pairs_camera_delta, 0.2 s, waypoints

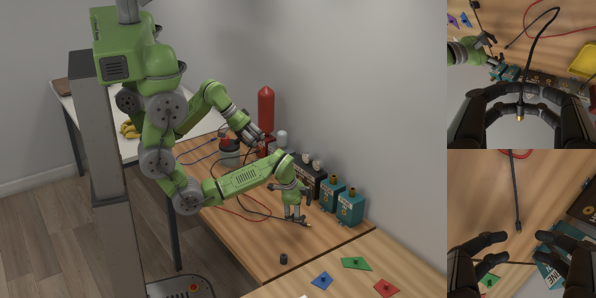R 274 218 1551, 38 68 62, 40 -73 56, 40, tips 18 -28 131, 18 28 131, -18 28 131, -18 -28 131. L 124 -16 1605, 64 72 27, -33 -5 94, 0, tips 18 8 129, 18 -6 130, -18 -12 129, -18 10 128. Base. Camera 1061, -5 -86 -51

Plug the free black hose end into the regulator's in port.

R: position x=+1 y=+3 z=+20 rotation rx=-6.3 ry=-6.5 rz=+10.6 thumb thumb_x=+0 thumb_y=+0 thumb_z=+0 index index_x=+0 index_y=+0 index_z=+0 middle middle_x=+0 middle_y=+0 middle_z=+0 ring ring_x=+0 ring_y=+0 ring_z=+0 | L: position x=+1 y=+0 z=+1 rotation rx=+0.0 ry=+0.0 rz=+0.1 grip=+1 thumb thumb_x=+0 thumb_y=-21 thumb_z=-18 index index_x=+0 index_y=+30 index_z=-29 middle middle_x=+0 middle_y=+30 middle_z=-24 ring ring_x=+0 ring_y=-30 ring_z=-24 | base forward=+0 left=+0 turn_left=+0.0
